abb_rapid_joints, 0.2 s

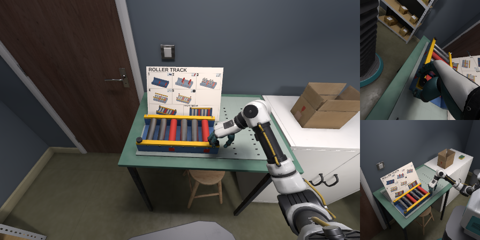R joints 17 34 108 73 -101 -52, 424 -277 98, 0 0 -100, 24 97 0, 35, tips 16 23 124, 24 71 125, 7 74 126, -10 40 66, -21 39 60. Torso joints 448. Base. Camera 68 -22 654, 69 -14 -70, -20 -98 0
MoveAbsJ [16.7,34.2,107.7,72.5,-100.9,-51.8], vmax, fine, tool0;
g_MoveTo 34.8;
Set_thumb [16.2,22.9,124.3];
Set_index [24.1,71.0,125.3];
Set_middle [7.3,74.4,126.1];
Set_ring [-9.8,40.4,65.9];
Set_little [-21.0,39.1,59.8];
Set_torso [448.0];
Set_base [0.0,0.0,0.0];

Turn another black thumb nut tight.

MoveAbsJ [24.0,29.7,98.2,67.6,-104.1,-56.6], vmax, fine, tool0;
g_MoveTo 33.4;
Set_thumb [15.4,22.8,124.5];
Set_index [24.2,71.1,125.3];
Set_middle [5.7,70.5,124.9];
Set_ring [-9.9,39.9,66.3];
Set_little [-21.6,39.1,59.4];
Set_base [0.0,-0.1,0.0];
